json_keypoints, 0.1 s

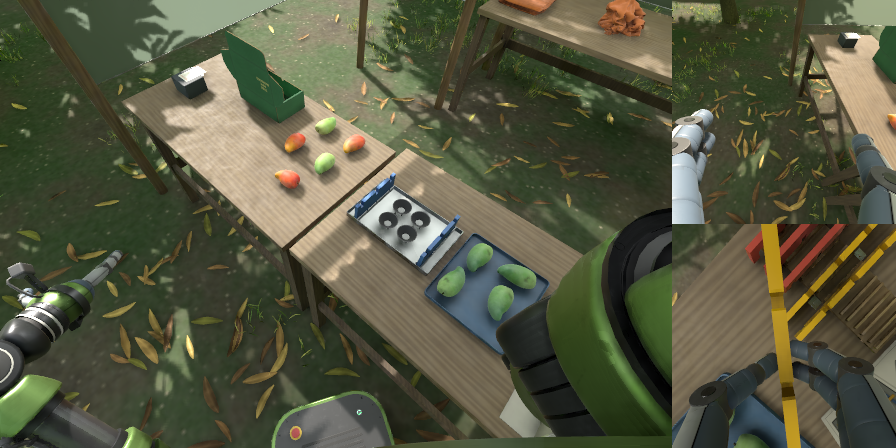R 163 -795 182, -10 -26 -96, -98 19 5, 6, tips 0 -11 144, 12 11 146, -12 12 146. L 471 383 396, 77 28 -57, 34 -94 0, 126, tips 0 75 145, 12 -74 147, -12 -74 147. Base. Head -16 57. Camera 99 -21 959, 53 -15 -84, -27 -96 0
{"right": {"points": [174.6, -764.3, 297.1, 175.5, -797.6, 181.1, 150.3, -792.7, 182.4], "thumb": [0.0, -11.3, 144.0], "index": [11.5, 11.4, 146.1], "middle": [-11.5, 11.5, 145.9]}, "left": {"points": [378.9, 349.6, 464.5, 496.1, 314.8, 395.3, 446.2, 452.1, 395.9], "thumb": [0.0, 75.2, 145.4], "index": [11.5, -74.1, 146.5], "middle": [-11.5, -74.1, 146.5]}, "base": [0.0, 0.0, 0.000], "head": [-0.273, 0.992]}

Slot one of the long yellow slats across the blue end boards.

{"right": {"points": [228.2, -735.6, 307.2, 232.5, -766.7, 191.0, 212.5, -767.2, 192.1], "thumb": [0.0, 11.7, 132.0], "index": [11.5, -8.3, 136.8], "middle": [-11.5, -7.0, 137.4]}, "left": {"points": [378.9, 349.6, 464.5, 496.1, 314.6, 395.3, 446.3, 452.0, 395.8]}}
